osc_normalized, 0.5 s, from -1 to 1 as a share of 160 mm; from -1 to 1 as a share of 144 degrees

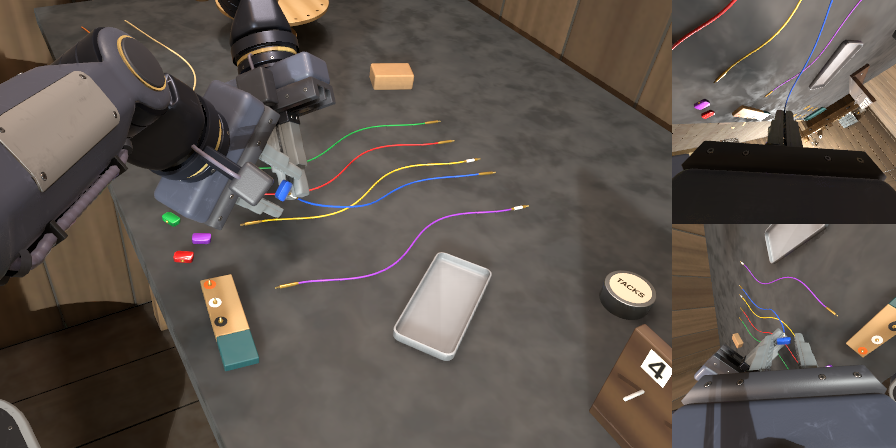R 504 -268 100, 70 8 -71, -69 -21 -69, 30. L 531 -258 83, -24 -72 -64, 58 -64 50, 2. Camera 221 -683 497, 49 57 -66, 79 -61 6

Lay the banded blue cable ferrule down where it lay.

[0.000, 0.001, 0.000, -0.007, -0.002, 0.003, 0.70, 0.000, 0.000, 0.000, 0.000, 0.000, 0.000, 1.00]
